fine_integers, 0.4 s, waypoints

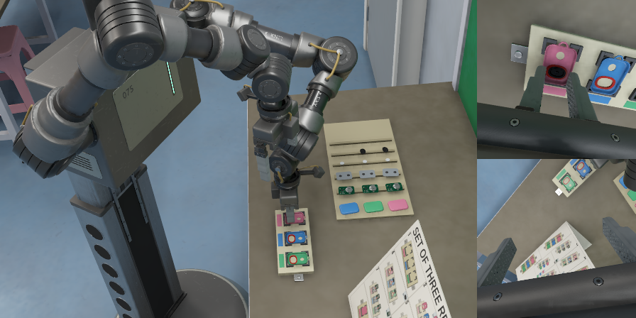R 457 8 421, 0 0 -100, 0 100 0, 110. L 374 171 38, 0 0 -100, 51 -86 0, 27. Camera 986 -834 1349, -44 59 -68, 85 52 -11
45681,800,42108,3,-31412,4,11000,37398,17122,3793,30258,8348,33,2745

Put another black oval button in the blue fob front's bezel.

45673,808,42110,-13,-31411,7,11000,40409,30948,5151,30263,8353,35,3155
